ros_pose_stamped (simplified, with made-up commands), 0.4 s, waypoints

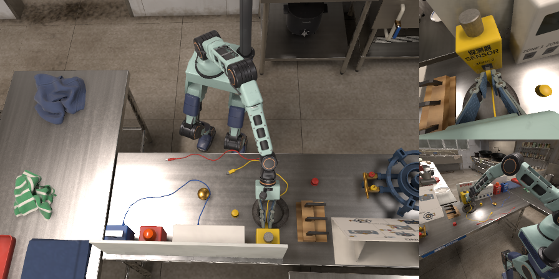R 644 446 69, 65 20 -73, 29 -96 0, 14. Base. Camera 1092 478 1758, -39 -20 -90, -32 94 -7
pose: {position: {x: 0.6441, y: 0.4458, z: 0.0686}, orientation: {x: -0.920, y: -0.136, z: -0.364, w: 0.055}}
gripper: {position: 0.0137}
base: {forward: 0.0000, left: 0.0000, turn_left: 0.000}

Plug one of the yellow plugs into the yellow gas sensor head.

pose: {position: {x: 0.6502, y: 0.4476, z: 0.0690}, orientation: {x: -0.919, y: -0.135, z: -0.365, w: 0.058}}
gripper: {position: 0.0002}
